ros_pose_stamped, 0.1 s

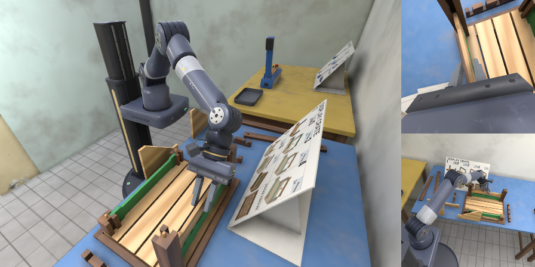R 579 -457 873, -1 -57 -82, -100 2 0, 26. Base. Camera 735 -723 1293, -41 72 -56, 88 48 -3
pose: {position: {x: 0.5786, y: -0.4567, z: 0.8726}, orientation: {x: 0.668, y: -0.683, z: 0.208, w: 0.212}}
gripper: {position: 0.0259}
base: {forward: 0.0000, left: 0.0000, turn_left: 0.000}

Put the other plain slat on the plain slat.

pose: {position: {x: 0.5784, y: -0.4548, z: 0.9007}, orientation: {x: 0.668, y: -0.683, z: 0.208, w: 0.211}}
